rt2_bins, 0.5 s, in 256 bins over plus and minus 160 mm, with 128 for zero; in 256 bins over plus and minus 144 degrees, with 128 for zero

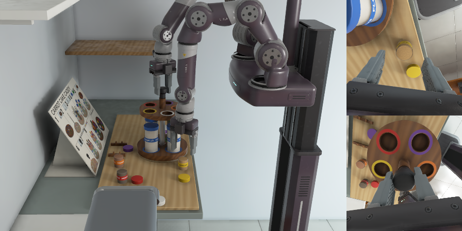R 424 -6 278, 0 0 -100, -87 -49 0, 38. L 345 145 97, 1 0 -100, -86 50 0, 70. Base. Camera 436 1548 798, -3 -93 -37, -100 3 1

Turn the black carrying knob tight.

0 129 127 128 128 128 73 178 128 128 128 128 128 128 64 128 128 128
